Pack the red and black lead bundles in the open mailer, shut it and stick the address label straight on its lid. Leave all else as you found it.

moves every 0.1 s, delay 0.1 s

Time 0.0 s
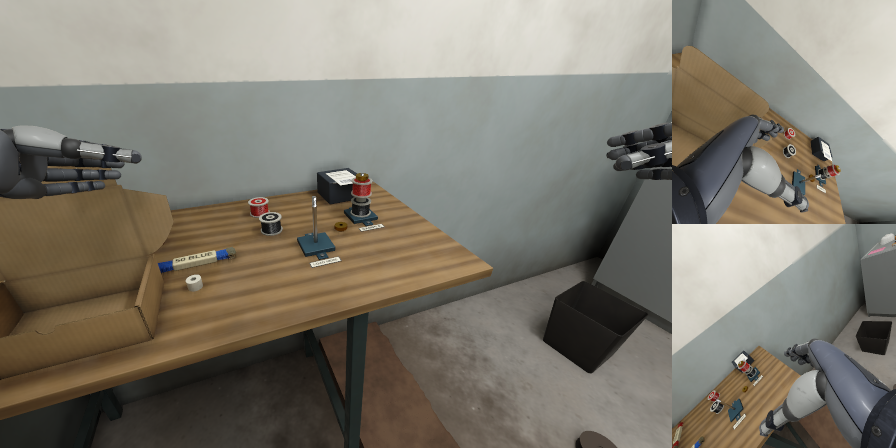C529 R584524337426542552559506580096t515488623i521606624m504606625r487607622l472604602e629565245 L430528347572528564569481430096t515512623i521394624m504394625r487393622l472396602e375579281 E524529

hold
E510503
E535511
E568522
E599531
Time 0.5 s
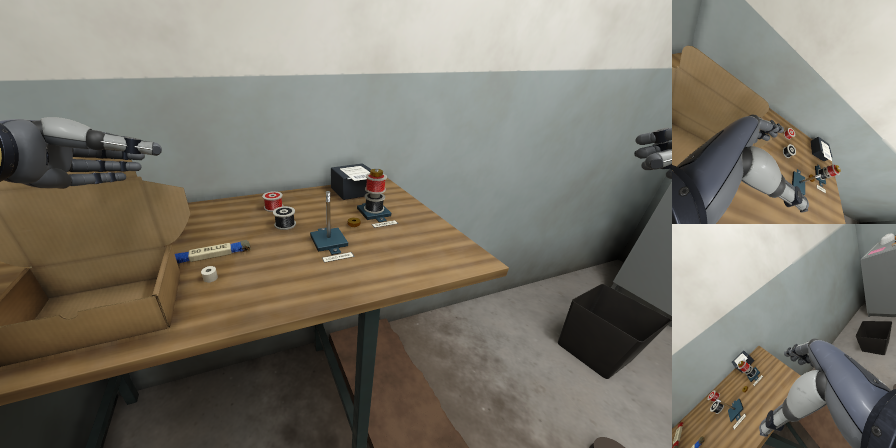C530 R592523330430542558566506575096t515488623i521606624m504606625r487607622l472604602e630564235 L439527352577528558564481425096t515512623i521394624m504394625r487393622l472396602e379578291 E528530

E617537
E618537
E600532
E568521
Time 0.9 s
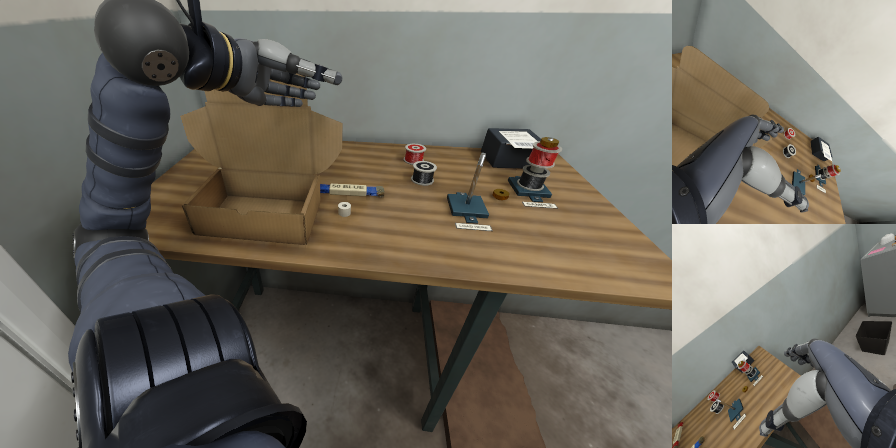C539 R629520277465542584593506536096t515488623i521606624m504606625r487607622l472604602e618561175 L504524368595528516522481404096t515512623i521394624m504394625r487393622l472396602e422575341 E556539

hold
hold
hold
hold
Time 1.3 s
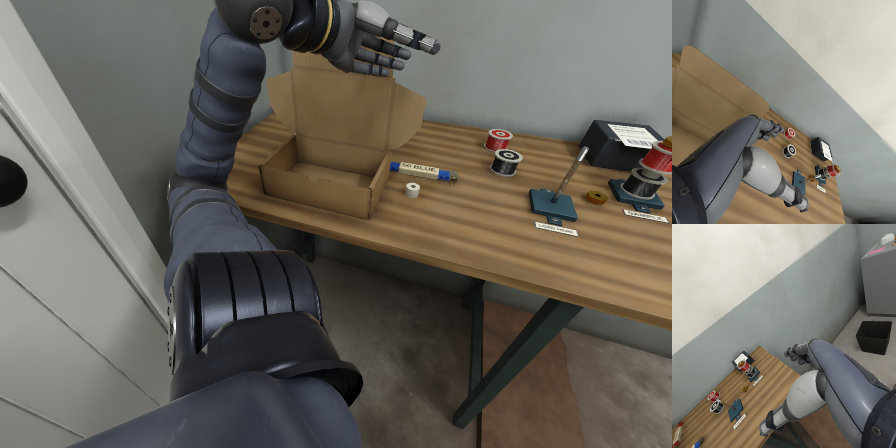C542 R635519255480542589598506520096t515488623i521606624m504606625r487607622l472604602e607560156 L528523365596528499505481402096t515512623i521394624m504394625r487393622l472396602e443574354 E566542

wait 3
R500499500 L500499500
R500496500e500496500 L500496500e500496500
R500492500e500492500 L500492500e500492500
R500488500e500488500 L500488500e500489500
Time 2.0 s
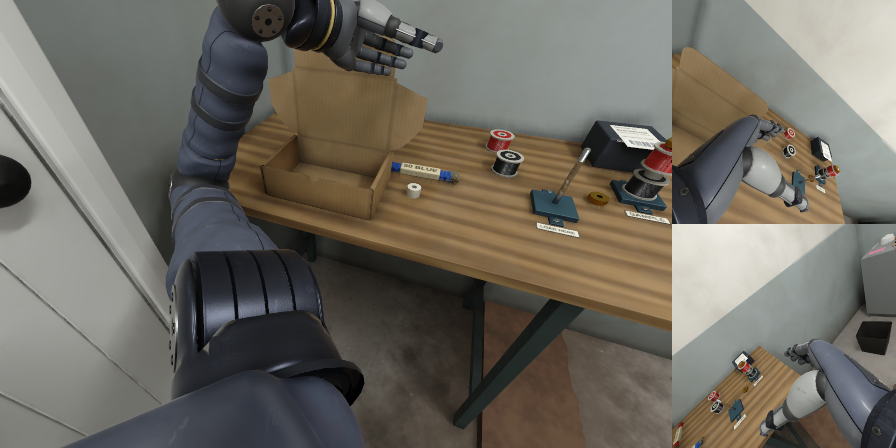C542 R635519254480542589598506519096t515488623i521606624m504606625r487607622l472604602e607560156 L528523365596528499504481402096t515512623i521394624m504394625r487393622l472396602e443574354 E566542

R500486500e500485500 L500485500e500486500
R500482500e500482499 L500482500e499482499
R500479499e500479499 L500480499e499479499
R499476499e500477500 L499477499e500477501
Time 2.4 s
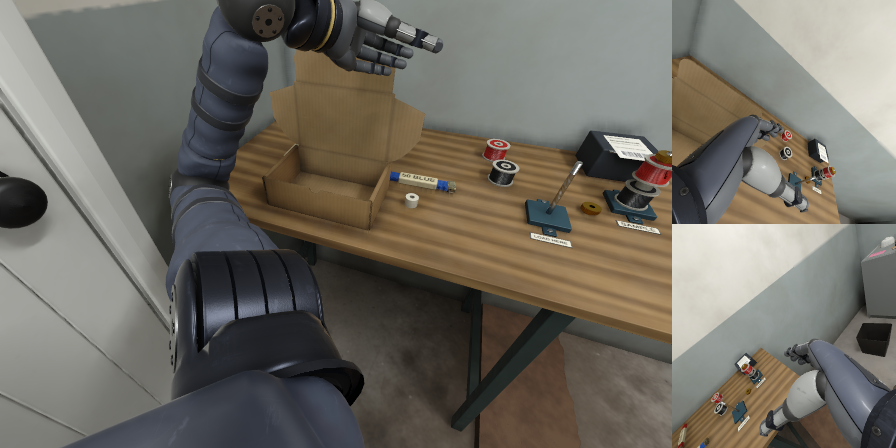C542 R635519254480542589598506519096t515488623i521606624m504606625r487607622l472604602e607561156 L528523365596528499504481402096t515512623i521394624m504394625r487393622l472396602e443575354 E566542

R499476500e501478502 L499476500e502477502
R500476500e501478502 L500476500e502476502
R501480500e500480500 L501479500e501479500
R501481499e500480500 L500480500e500480500
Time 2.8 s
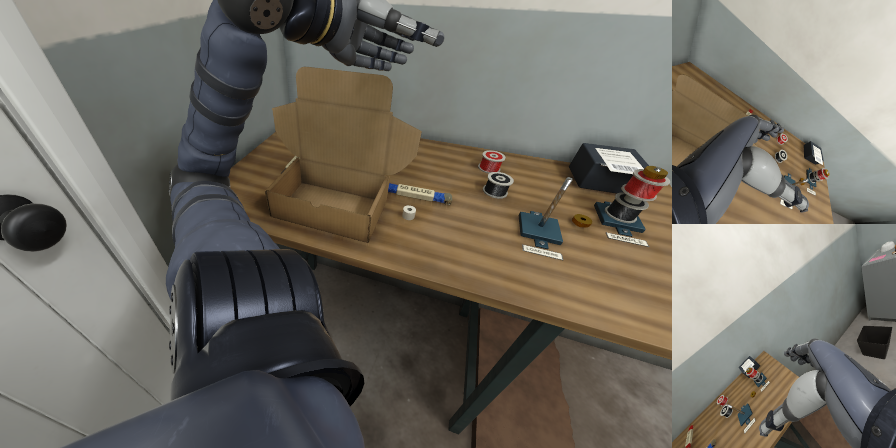C542 R635517254480542589598506519096t515488623i521606624m504606625r487607622l472604602e607559157 L528521365596528499504481402096t515512623i521394624m504394625r487393622l472396602e443573354 E566542

R500481499e500481500 L500481499e500481500
R500482500e500482500 L500482499e500482500
R500481501e500481500 L500481500e500481500
R500480500e500481500 L500481500e500481500
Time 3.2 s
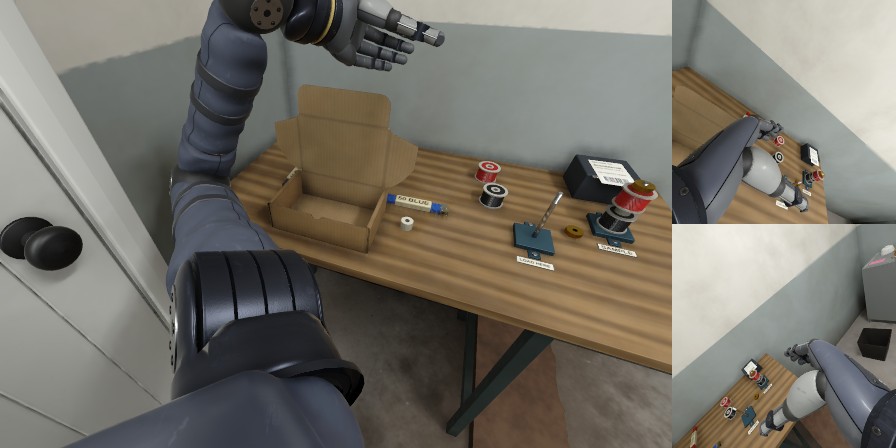C542 R635517254480542589598506519096t515488623i521606624m504606625r487607622l472604602e607559157 L528521365596528499504481402096t515512623i521394624m504394625r487393622l472396602e444573354 E566542

R499481500e500481500 L500481500e500481500
R500481500e500482500 L500481500e500482500
R500481500e500481500 L500481500e500481499
R500479500e500479500 L500480500e500480499
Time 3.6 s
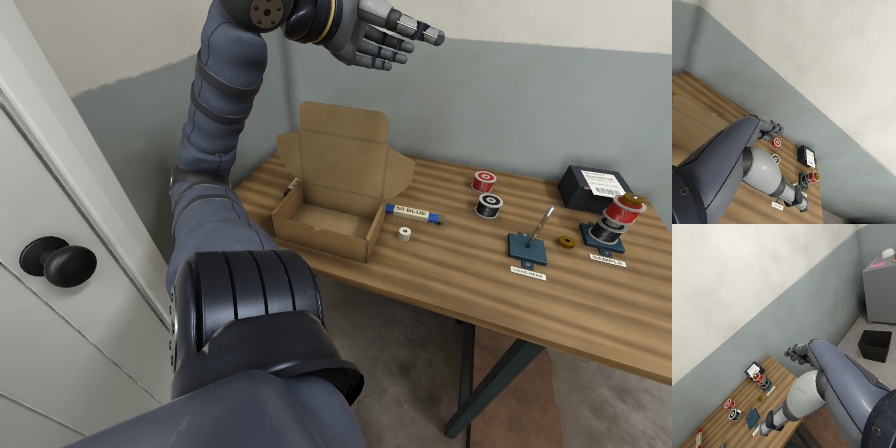C542 R635517254480542589598506519096t515488623i521606624m504606625r487607622l472604602e607559157 L528521365596528499504481402096t515512623i521394624m504394625r487393622l472396602e444573355 E566542

R500478499e500478500 L500478500e500478500
R500479499e500479500 L499478500e500478500
R500480500e500480500 L500479500e500480500
R500479500e500478500 L500479500e500479500
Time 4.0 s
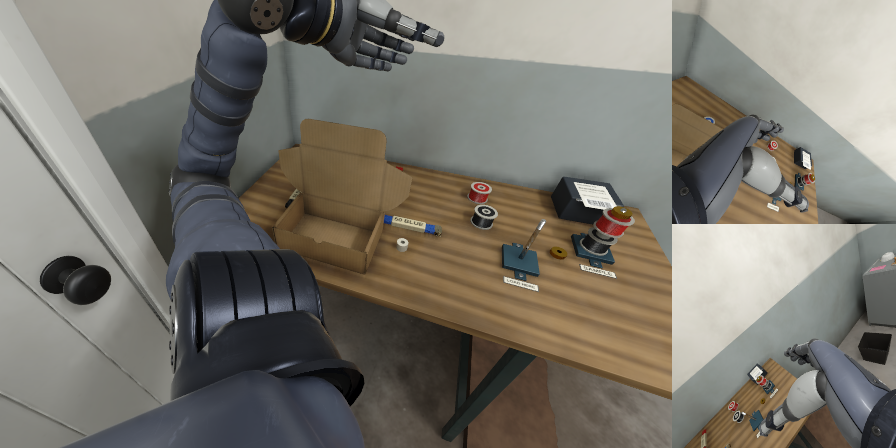C542 R635517254480542589598506519096t515488623i521606624m504606625r487607622l472604602e607560157 L528521365596528499504481402096t515512623i521394624m504394625r487393622l472396602e444574354 E566542

R500479500e500479500 L500479500e500479500
R500480500e500480500 L500480499e500480500
R500479500e500479500 L500479499e500479500
R500480500e500479499 L500480500e499480499
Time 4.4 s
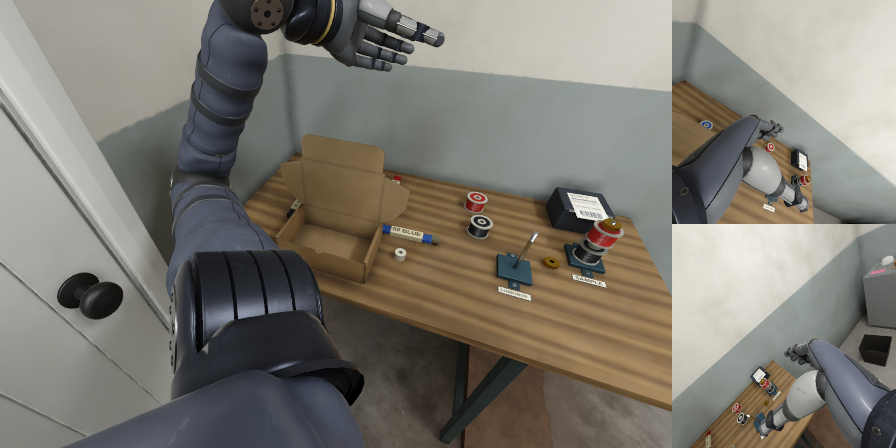C542 R635517254480542589598506519096t515488623i521606624m504606625r487607622l472604602e607560157 L528521365596528499504481402096t515512623i521394624m504394625r487393622l472396602e444574354 E566542

R500479500e500479499 L500479500e499479499
R500477500e500478500 L500477500e500478500
R500477500e500478500 L500477500e500477500
R500477499e500478500 L500477500e500478500
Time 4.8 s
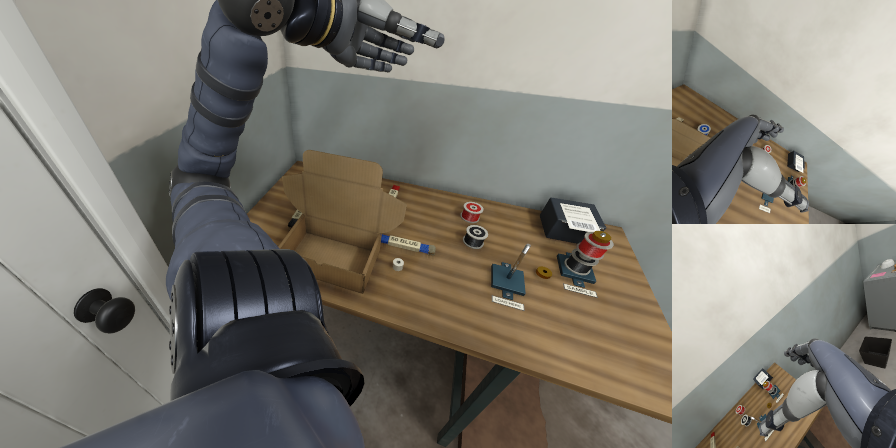C542 R635517254480542589598506519096t515488623i521606624m504606625r487607622l472604602e607560157 L528521365596528499504481402096t515512623i521394624m504394625r487393622l472396602e444574354 E566542

R500477499e500477500 L500477500e500478500
R500478500e500477500 L500478500e500478500
R500479500e500479500 L499479500e500479500
R500480500e500480500 L499480500e500480500
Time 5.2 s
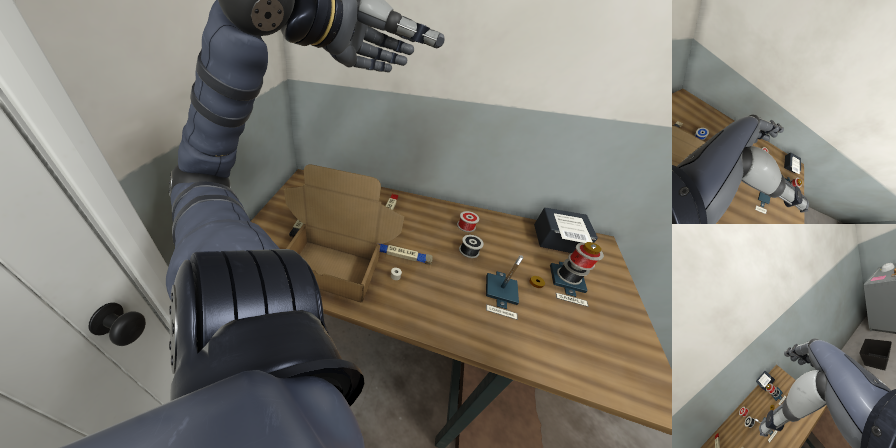C542 R635517254480542589598506519096t515488623i521606624m504606625r487607622l472604602e607560157 L528521365596528499504481402096t515512623i521394624m504394625r487393622l472396602e444574354 E566542

R499481500e500481500 L500481500e500481500
R500481500e500481500 L501481499e500481500
R500480500e500480500 L500480499e500480500
R500481500e500481499 L500481500e500481499
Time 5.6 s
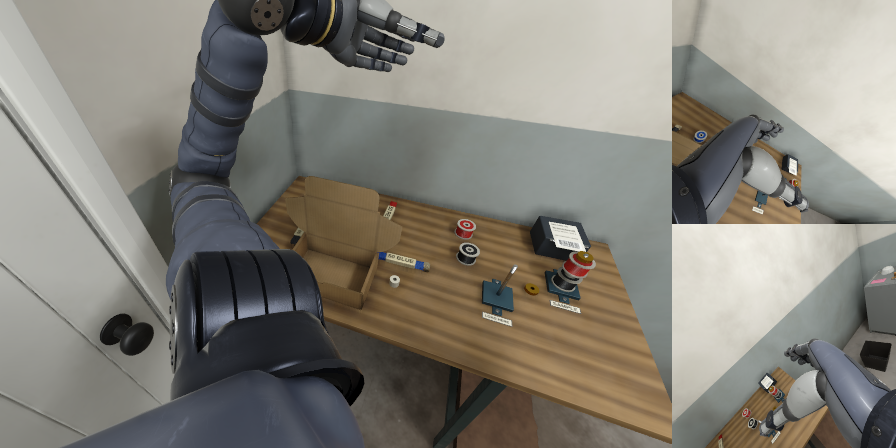C542 R635517254480542589598506519096t515488623i521606624m504606625r487607622l472604602e607560157 L528521365596528499504481402096t515512623i521394624m504394625r487393622l472396602e444574354 E566542

R500484500e499482498 L500484500e499484498
R500487499e499486498 L500487500e498487498
R499491499e500491499 L500491500e499491499
R500494500e500495500 L500495500e500495500
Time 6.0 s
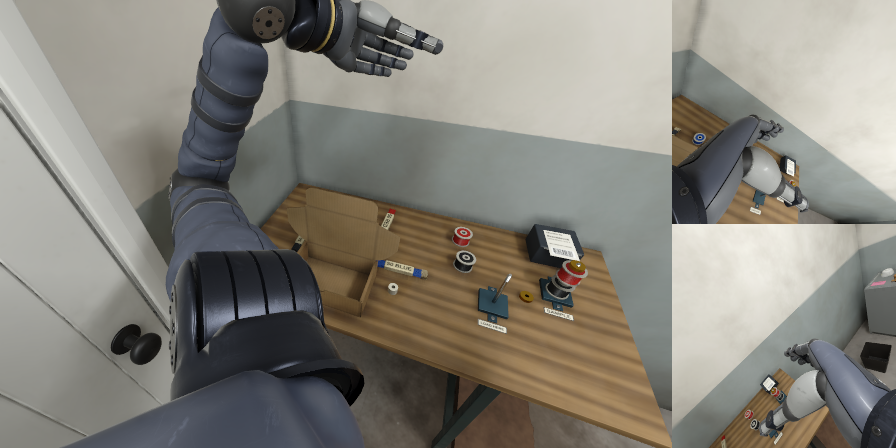C542 R635519254480542589598506519096t515488623i521606624m504606625r487607622l472604602e607560156 L528523365596528499504481402096t515512623i521394624m504394625r487393622l472396602e443575354 E566542

L500497500
hold
hold
hold
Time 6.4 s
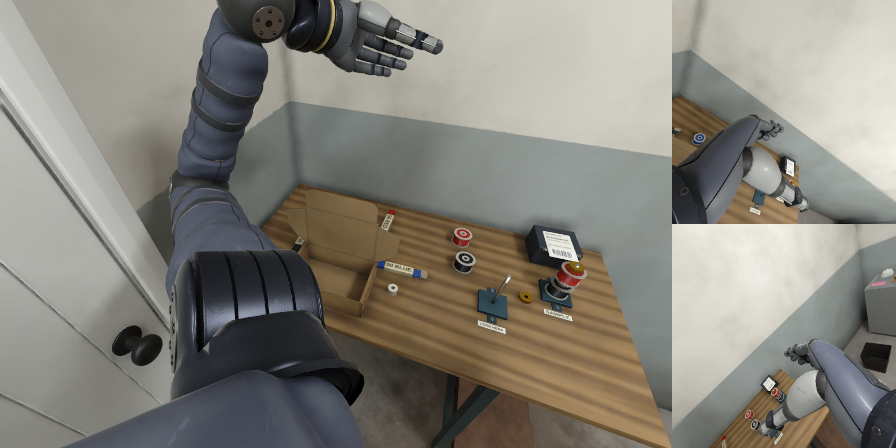C542 R635519254480542589598506519096t515488623i521606624m504606625r487607622l472604602e607560156 L528523365596528499504481402096t515512623i521394624m504394625r487393622l472396602e443574354 E566542

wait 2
L501501501
L502503503500501501500
L503505504
L504507505500501502500e505505501
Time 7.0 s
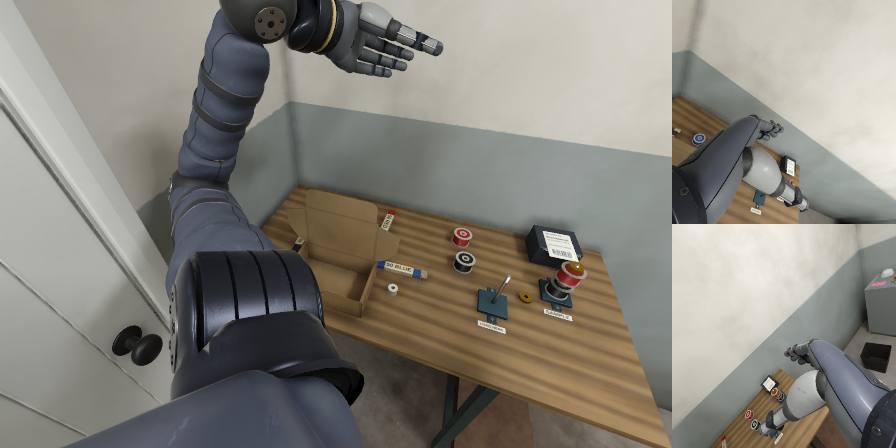C542 R635519254480542589598506519096t515488623i521606624m504606625r487607622l472604602e607560156 L529524366596529498504481402096t515512623i521394624m504394625r487393622l472396602e443574354 E566542

L506509506501502502500e505507500
R500500500 L508510508501503503500e504507500
L510513509501503503500e506508500
L512515509501503503500e509511501
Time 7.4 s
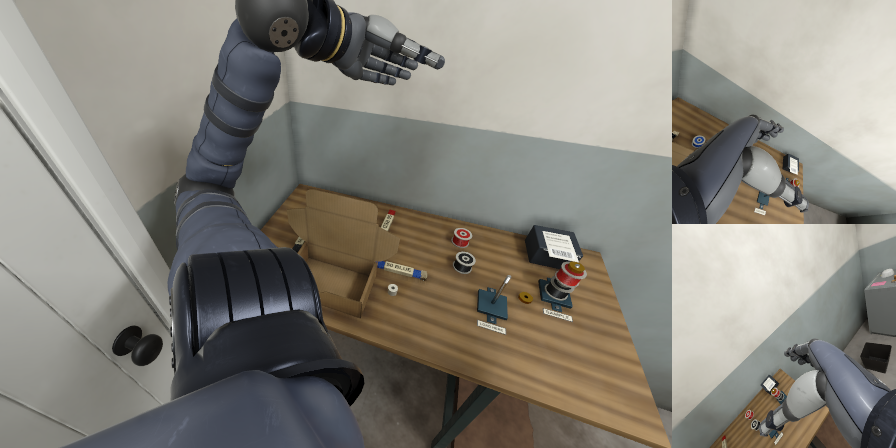C542 R635519254480542589598506519096t515488623i521606624m504606625r487607622l472604602e607560156 L532528369595532495501482402096t515512623i521394624m504394625r487393622l472396602e444577353 E566542

L514517509501504504500e509511501
L516519508501505505500e510511501
L519521508502506505500e511512501
L522523507502507505500e513513501
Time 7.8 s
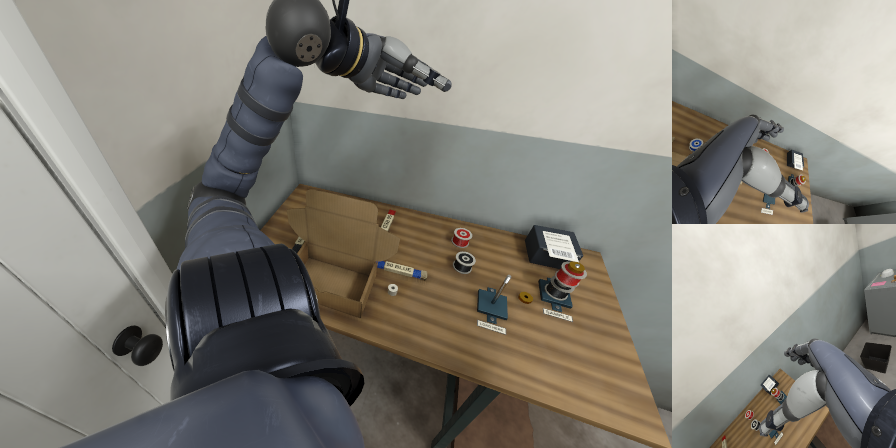C542 R635519254480542589598506519096t515488623i521606624m504606625r487607622l472604602e607560156 L538537373592538490495484401096t515512623i521394624m504394625r487393622l472396602e448582354 E566542

L525524505503507505500e515513501
L528525502504508506500e517513501
L530527499504510506500e519513501
L533527496505511506500e521513501
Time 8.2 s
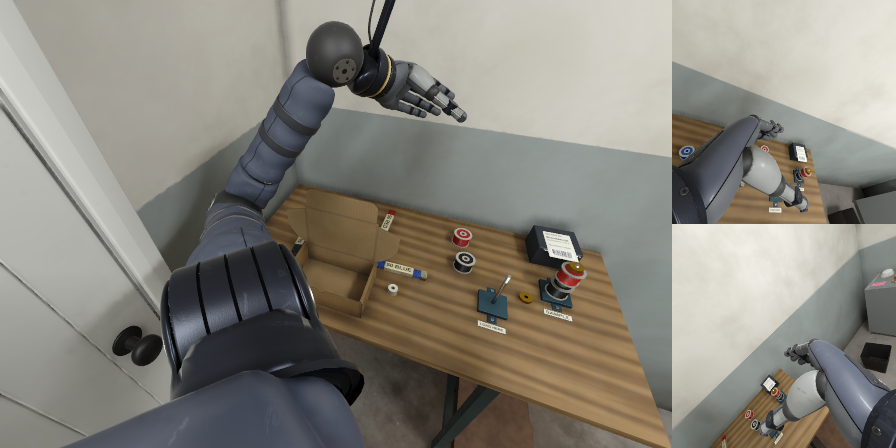C542 R635519254480542589598506519096t515488623i521606624m504606625r487607622l472604602e607560156 L549548374586547481484488402096t515512623i521394624m504394625r487393622l472396602e455588354 E566542

L536527493506511506500e523512502
L538527489507512506500e525510502
L540527485508513506500e526509501
L541525482509514506500e527507501
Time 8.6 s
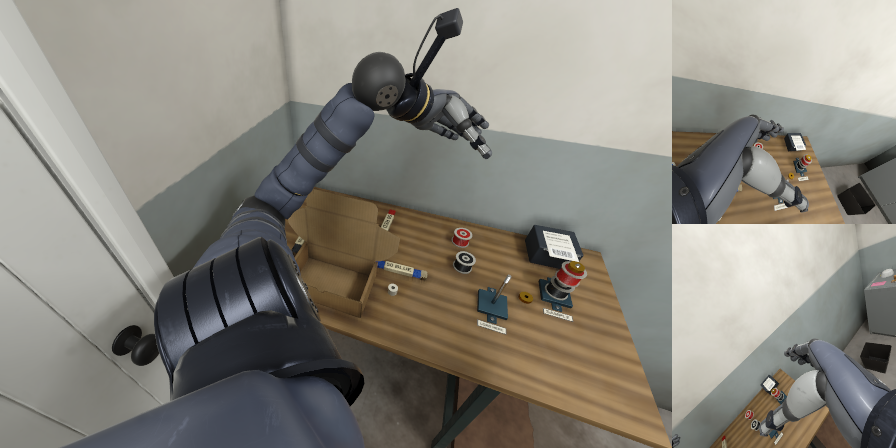C542 R635519254480542589598506519096t515488623i521606624m504606625r487607622l472604602e607560156 L565560370577557471468495406096t515512623i521394624m504394625r487393622l472396602e465592355 E566542

L541524478511515506500e529506501
L541524474512515506500e529504501
L540522472512515506500e529502501
L539520470513516505500e529500500
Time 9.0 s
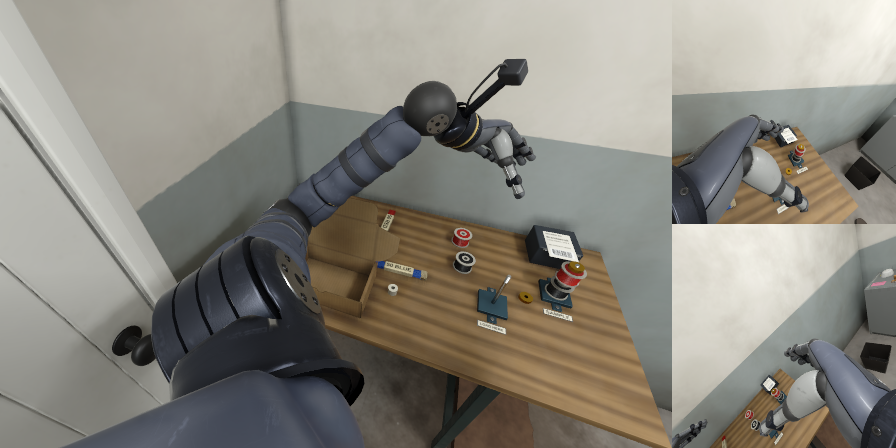C542 R635519254480542589598506519096t515488623i521606624m504606625r487607622l472604602e607560156 L583572360563569465447506415096t515512623i521394624m504394625r487393622l472396602e477595356 E566542

L537519468514516505500e529498500
L535518467515515505500e528496500
L532517467516515504500e527495500
L529516468516515504500e525494500
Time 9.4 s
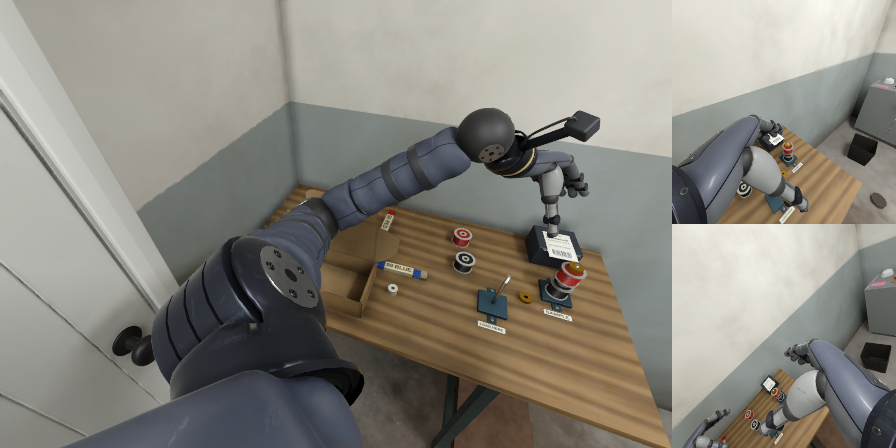C542 R635519254480542589598506519096t515488623i521606624m504606625r487607622l472604602e607560156 L598580346549581468428518433096t515512623i521394624m504394625r487393622l472396602e490594356 E566542

L526515470516515504500e524491500
L523513472515514503500e522491499
L520512474515513502500e519492499
L518512475515512502500e519491499
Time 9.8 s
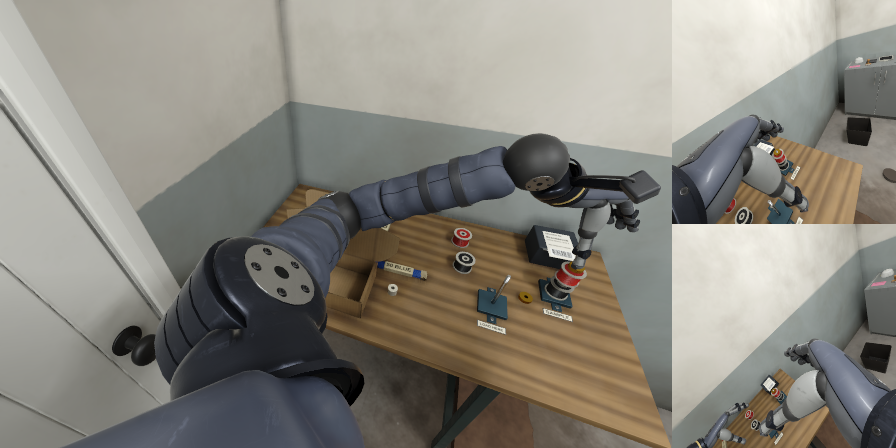C542 R635519254480542589598506519096t515488623i521606624m504606625r487607622l472604602e607560156 L609587334538590479414526456096t515512623i521394624m504394625r487393622l472396602e501590356 E566542

L515510478514510502500e518490499
L513509481512509502500e515491499
L511508485511509502500e513492498
L508507488510508502500e511492499
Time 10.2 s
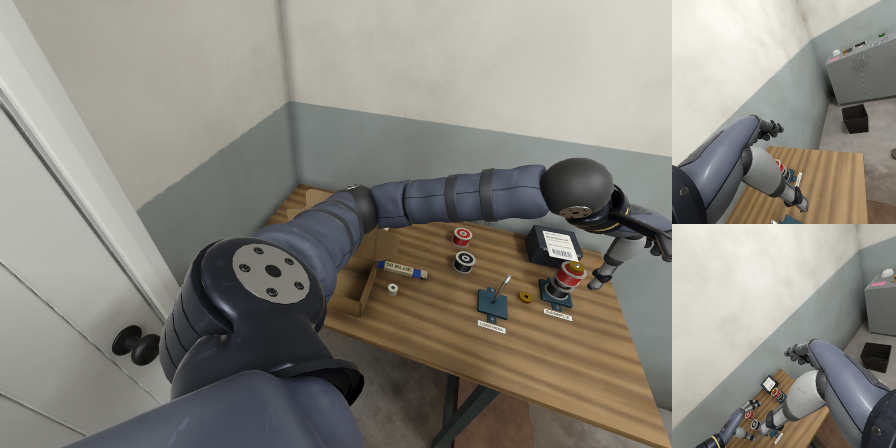C542 R635519254480542589598506519096t515488623i521606624m504606625r487607622l472604602e607560156 L615592325533594492408530476096t515512623i521394624m504394625r487393622l472396602e509586355 E566542

L506506490509506501500e509493499
L505505492507504501500e507495499
L504503494505504500500e505496499
L502502496503503500500e503497500
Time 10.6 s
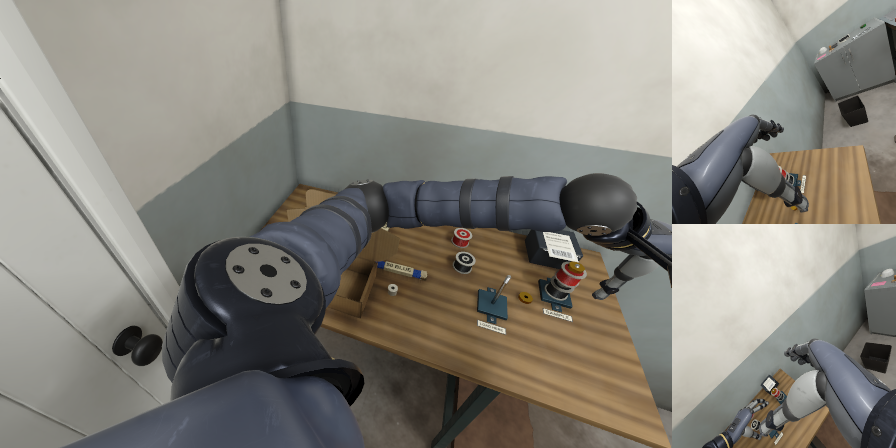C542 R635519254480542589598506519096t515488623i521606624m504606625r487607622l472604602e607560156 L618594321531595502406531488096t515512623i521394624m504394625r487393622l472396602e513583355 E566542

hold
L500500500
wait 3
R499500500
R497501502502499502500
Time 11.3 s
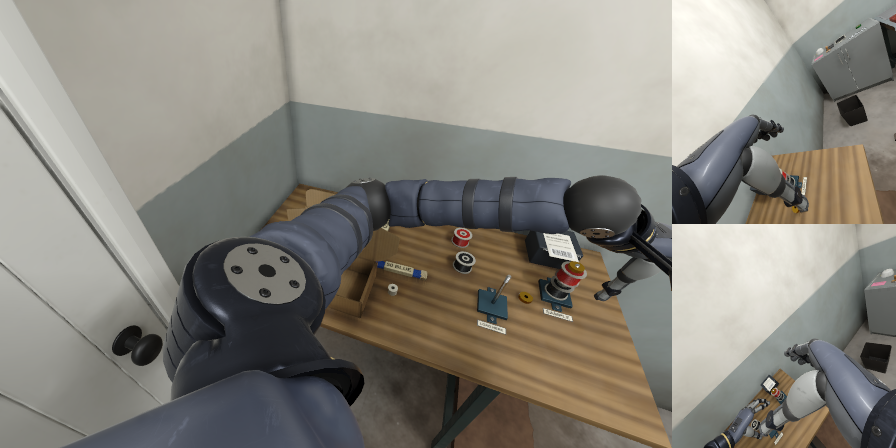C542 R635519254480542589598506519096t515488623i521606624m504606625r487607622l472604602e607560156 L619595321531595503405531490096t515512623i521394624m504394625r487393622l472396602e514583355 E566542

R494501505506497506500
R490501508510494510500e499511500
R486501510513492514500e498513498
R483499510517491519500e497517497
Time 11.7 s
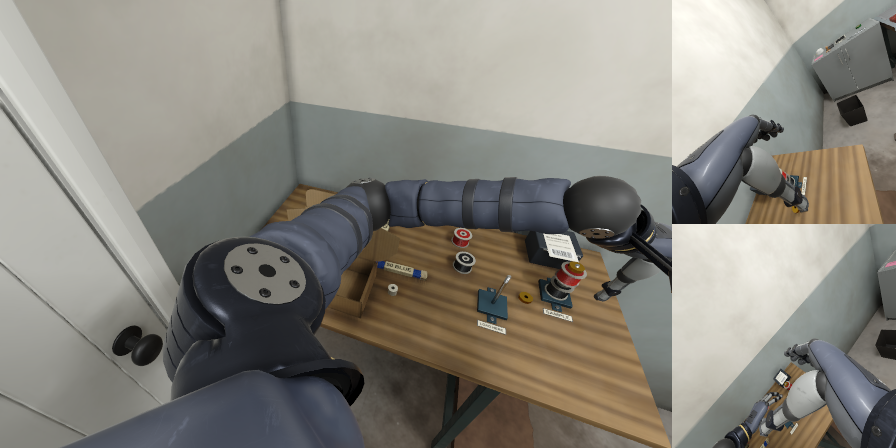C542 R632519257470529591595514527096t515488623i521606624m504606625r487607622l472604602e606563156 L618595321531595503405531490096t515512623i521394624m504394625r487393622l472396602e514583355 E566542

R482496508521490524500e496522498
R482493505524488529500e495526499
R485490500526487535500e493529498
R491488493528487541500e490532495
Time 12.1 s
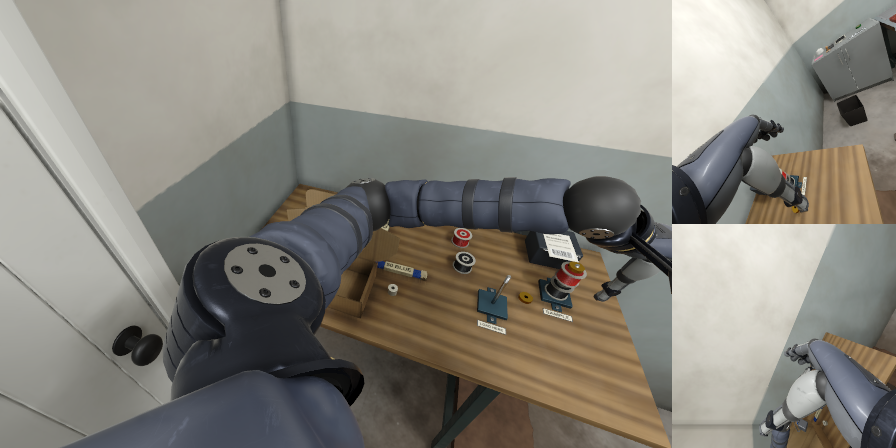C542 R623515260453484587579537549096t515488623i521606624m504606625r487607622l472604602e605572155 L618595321531595503405531490096t515512623i521394624m504394625r487393622l472396602e514583355 E566542

R500488485530487545500e488533495
R511490476531488550500e485535494
R524496469531488554500e482535493
R536506463532488557500e479535492
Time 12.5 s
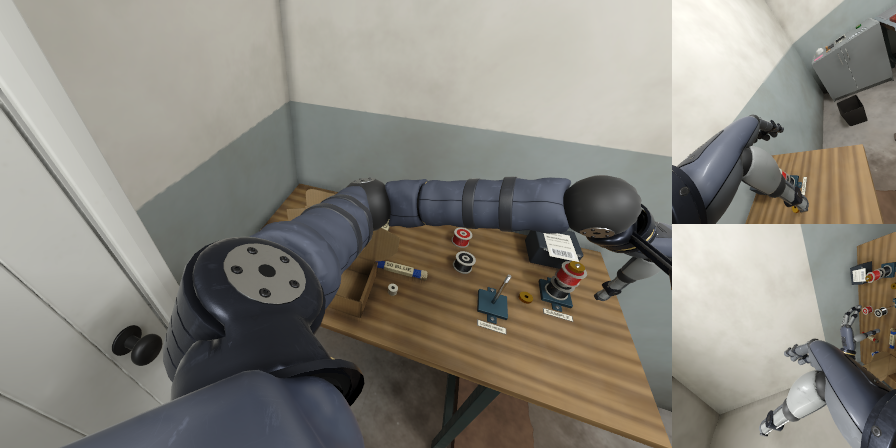C542 R626507251475422557534548581096t515488623i521606624m504606625r487607622l472604602e600585153 L618595321531595503405531490096t515512623i521394624m504394625r487393622l472396602e514583355 E566542

R546520459533489560500e476535491
R553536457533490562500e473534491
R555553457533491562500
R551570459532493562500
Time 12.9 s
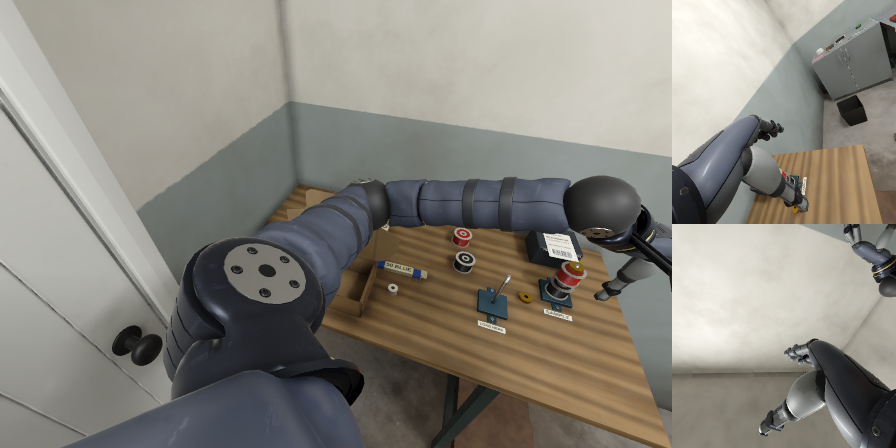C542 R650519231551415515488511599096t515488623i521606624m504606625r487607622l472604602e589600149 L618595321531595503405531490096t515512623i521394624m504394625r487393622l472396602e514583355 E566542

R542584462531496561500e468525487
R530594466529498559500e468523488
R517599471527500556500
R505596474523502552500
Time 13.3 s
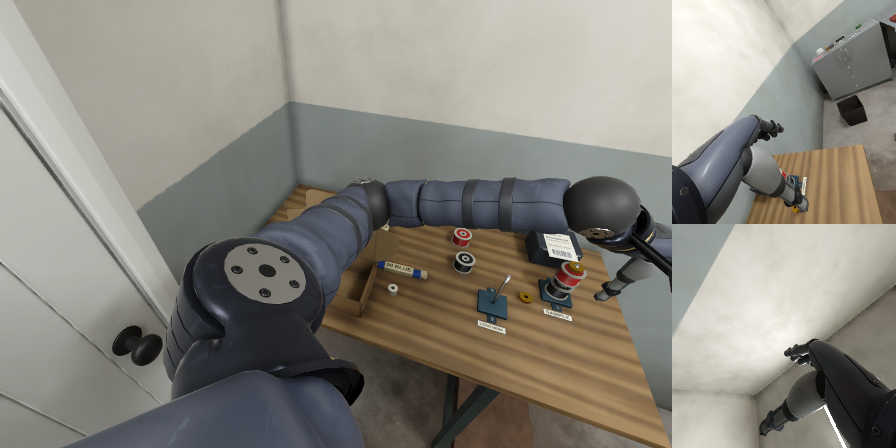C542 R668559215599487496498457590096t515488623i521606624m504606625r487607622l472604602e576611143 L618595321531595503405531490096t515512623i521394624m504394625r487393622l472396602e514582355 E566542

R495589477517504546500
R487579480512504540500e476505486
R482569482510504535500e479503488
R479558485508504530500
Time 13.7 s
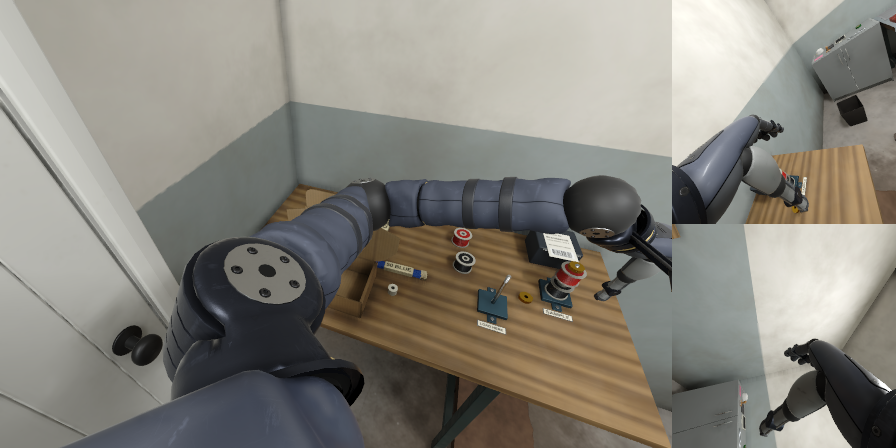C542 R665599205585552495536447577096t515488623i521606624m504606625r487607622l472604602e564615136 L618595321531595503405531490096t515512623i521394624m504394625r487393622l472396602e514583355 E566542

R479547488506504525500
R481536491504503520500
R485525494503502514500
R490514496502502508500
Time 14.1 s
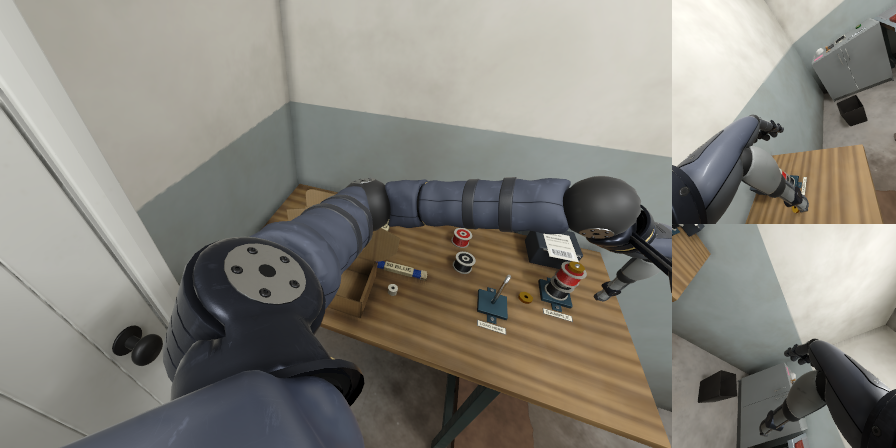C542 R655620200562578497557457570096t515488623i521606624m504606625r487607622l472604602e557615131 L618595321531595503405531490096t515512623i521394624m504394625r487393622l472396602e514583355 E566542

R496506498500501504500
R499502500
R500500501500500500500
hold
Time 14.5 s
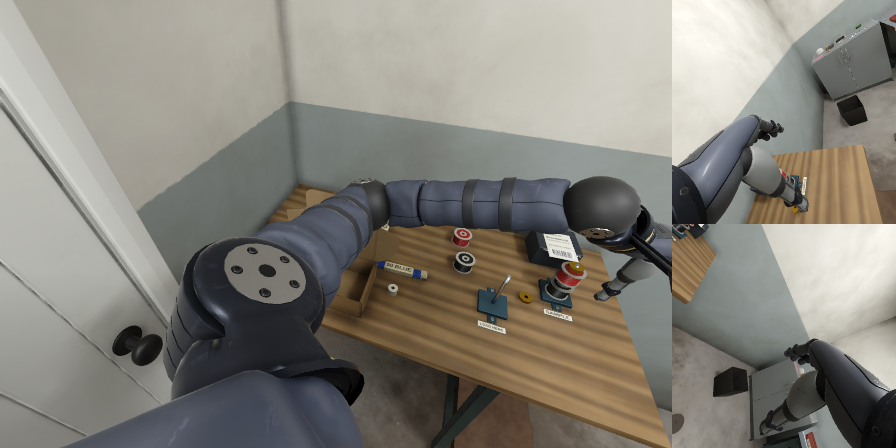C542 R653622199558581497560460569096t515488623i521606624m504606625r487607622l472604602e556615130 L618595321531595503405531490096t515512623i521394624m504394625r487393622l472396602e514583355 E566542

hold
Le502510495
Le505523488
Le507531482
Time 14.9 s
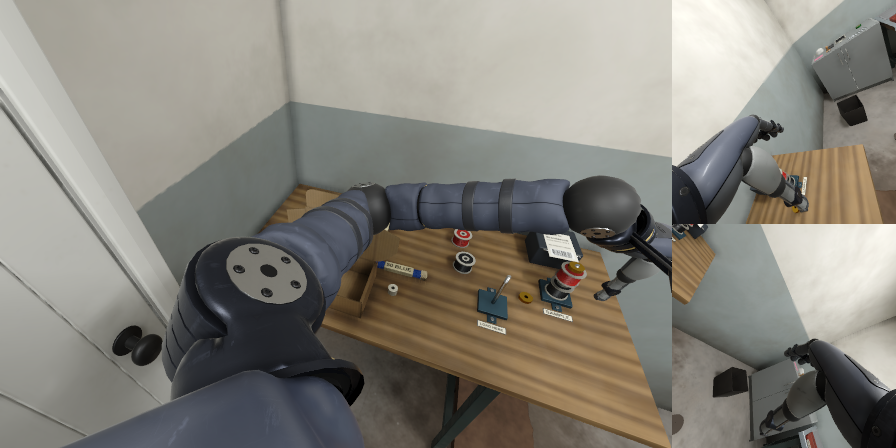C542 R653622200558581497560459569096t515488623i521606624m504606625r487607622l472604602e556615131 L618595321531595503405531490096t515512623i521394624m504394625r487393622l472396602e514584354 E566542

Le508532478
L500500500501500500500e510531475
R500500499 Le511530473
Le512529470
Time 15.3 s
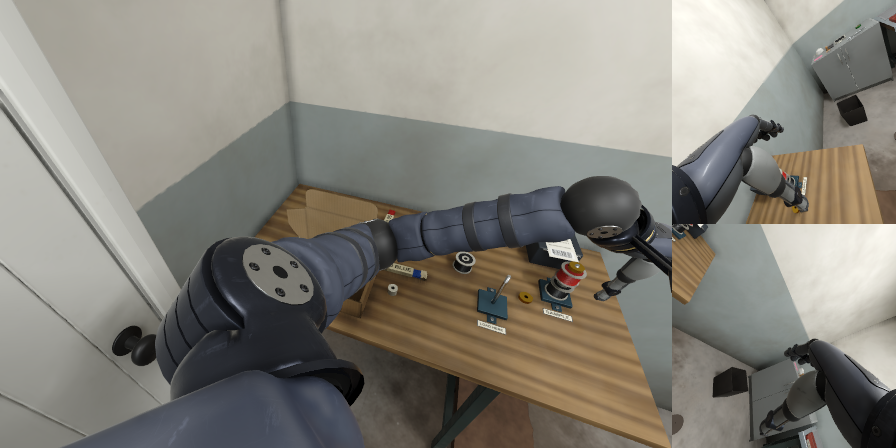C542 R653622200558581497560459569096t515488623i521606624m504606625r487607622l472604602e556615131 L618595321531595503405531490096t515512623i521394624m504394625r487393622l472396602e517598345 E566542

Le512526467
Le513523465
Le514521463
Le512515471
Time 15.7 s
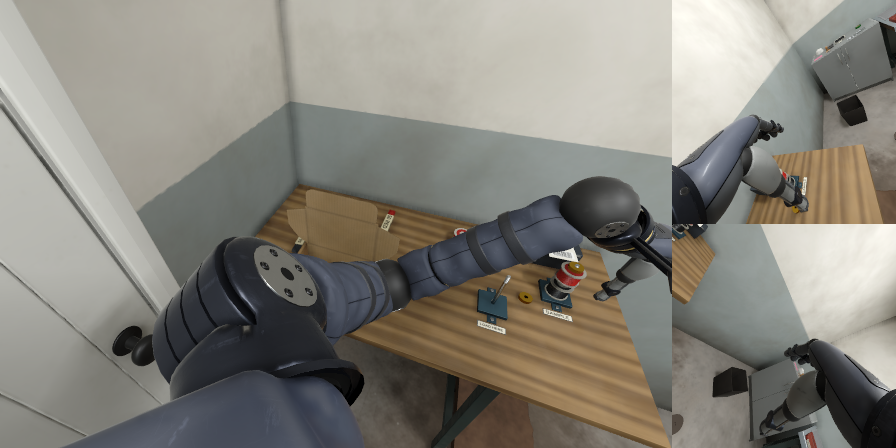C542 R653622199558581497560459569096t515488623i521606624m504606625r487607622l472604602e556615130 L618595321531595503405531490096t515512623i521394624m504394625r487393622l472396602e522609331 E566542

hold
hold
hold
hold
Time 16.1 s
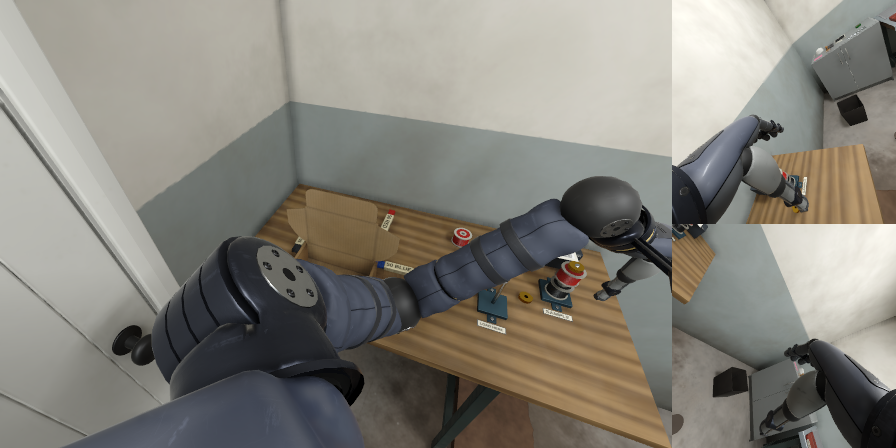C542 R653622199558581497560459569096t515488623i521606624m504606625r487607622l472604602e556615131 L618595321531595503405531490096t515512623i521394624m504394625r487393622l472396602e525613324 E566542

Lr500504501
R500500500 Li501500500m501500500r500524499l501512505
Li502500500m502500500r501558481l505543504
Li502500500r502560455l507563481
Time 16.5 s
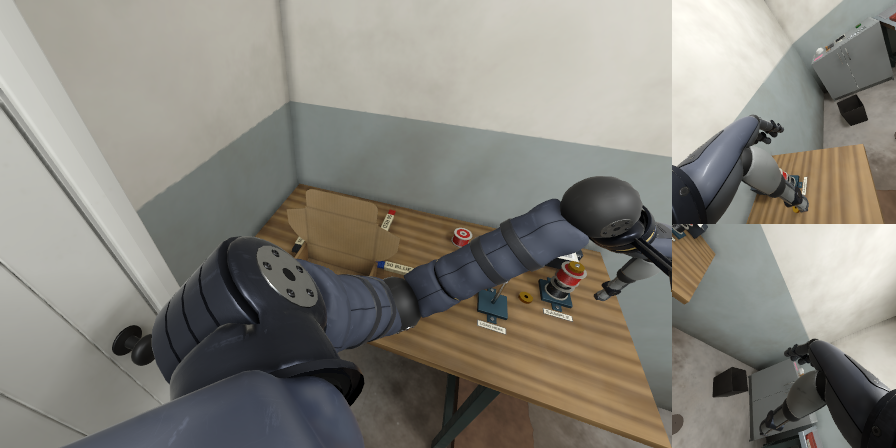C542 R653622199558581497560459569096t515488623i521606624m504606625r487607622l472604602e556615131 L618595321531595503405531490096t515512623i522395624m505394625r487409622l473403606e525613324 E566542

Lr502538451l505550456
Lr501511467l503522458
Lr501501488l501502477
Ll500499491
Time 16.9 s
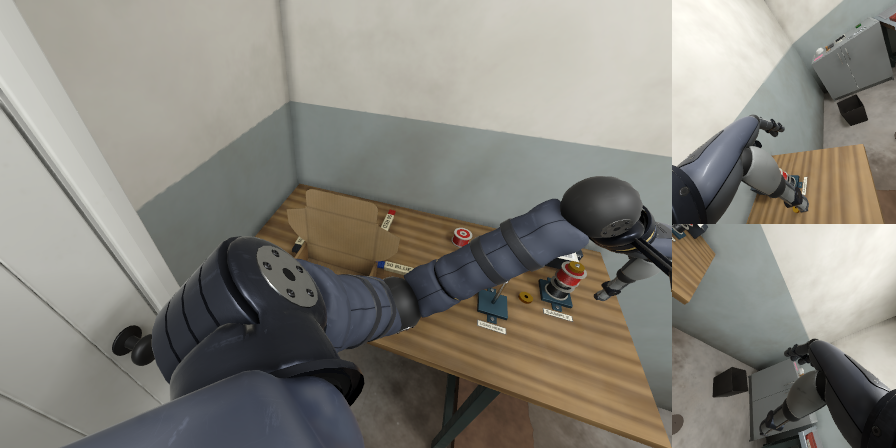C542 R653622199558581497560459569096t515488623i521606624m504606625r487607622l472604602e556615130 L618595321531595503405531490096t515512623i523394624m506394625r489460571l478462566e525613324 E566542

Lr501500498l500499496
Rr500497501 Lr500500498
Ri501500500m501500500r500476499l501488505 Lr500499496
Ri502500500m502500500r501442481l505457504 Ll500500499
Ri502500500r502440455l507437481
